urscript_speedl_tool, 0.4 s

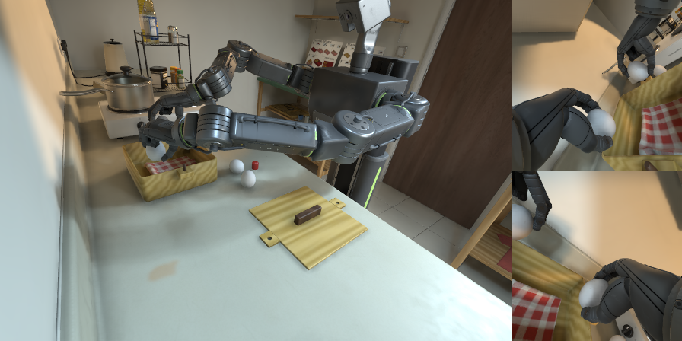R -253 275 678, -40 91 -10, -88 -41 -23, 40, tips 13 12 104, 20 64 106, 5 64 105, -9 35 47, -18 35 43. L -218 271 518, -48 85 22, 77 53 -35, 40, tips 13 -12 105, 20 -65 105, 5 -64 105, -9 -35 47, -18 -35 43. Base. Camera 403, 4 52 86, 100 -7 0

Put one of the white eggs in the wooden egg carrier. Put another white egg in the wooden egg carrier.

speedl(in_tool([0.068, -0.021, 0.090, 0.00, 0.01, 0.03]), a=5) # right
rq_move(175) # right
set_thumb([0.000, 0.000, 0.000]) # right
set_index([0.000, 0.000, 0.000]) # right
set_middle([0.000, 0.000, 0.000]) # right
set_ring([0.000, 0.000, 0.000]) # right
set_little([0.000, 0.000, 0.000]) # right
speedl(in_tool([0.000, 0.000, 0.000, 0.00, 0.00, 0.00]), a=5) # left
rq_move(177) # left
set_thumb([0.000, 0.000, 0.000]) # left
set_index([0.000, 0.000, 0.000]) # left
set_middle([0.000, 0.000, 0.000]) # left
set_ring([0.000, 0.000, 0.000]) # left
set_little([0.000, 0.000, 0.000]) # left
set_base([0.000, 0.000, 0.000])
